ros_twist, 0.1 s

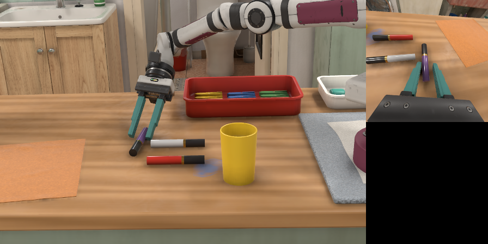R 472 255 18, -35 69 -63, 86 51 8, 30. Camera -408 908 490, 69 -61 -38, -67 -74 -4

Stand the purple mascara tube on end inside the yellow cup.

twist: {linear: {x: 0.017, y: -0.036, z: 0.001}, angular: {x: 0.00, y: 0.00, z: 0.00}}
gripper: {position: 0.030}
